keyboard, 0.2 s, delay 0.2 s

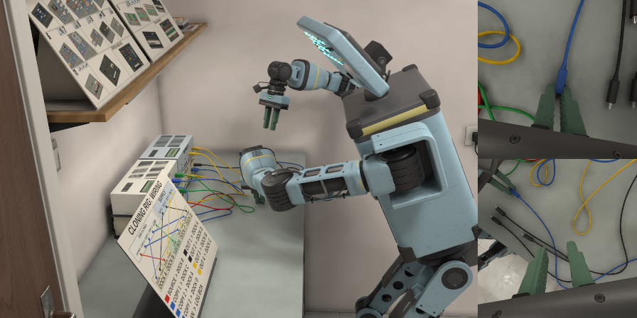R 83 678 2004, -22 96 -20, -67 0 74, 26. L 33 886 1802, 8 94 33, 97 0 -23, 9. Base. Camera 900, -2 37 93, 100 5 0

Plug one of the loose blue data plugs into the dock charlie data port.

R> a3 f3 s14 k2 e2 L> r26 s1 i1 e1 x9
